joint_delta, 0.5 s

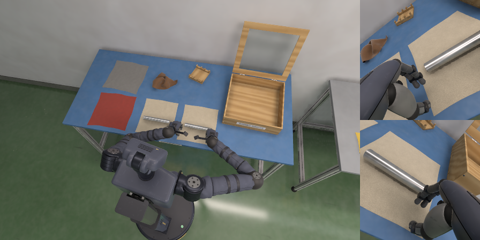R joints 70 64 -90 125 41 -57 70, 480 -206 898, -2 12 -99, 99 11 0, 34, tips 15 22 124, 24 71 126, 6 72 125, -10 40 67, -22 39 60. L joints 39 12 -57 118 8 -108 69, 461 -7 918, 1 -10 -99, -99 -11 0, 32, tips 15 -23 124, 24 -70 125, 6 -71 125, -10 -40 66, -22 -39 60. Torso joints 703. Base. Camera -147 -277 2341, 43 18 -88, 33 -94 -4

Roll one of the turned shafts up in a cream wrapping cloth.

R468500489484457532515498t500501499i500499499m500498499r500500499l501500500 L470489460450462563529500t500500500i500501500m500501500r500500499l500500500 T499 B500500500
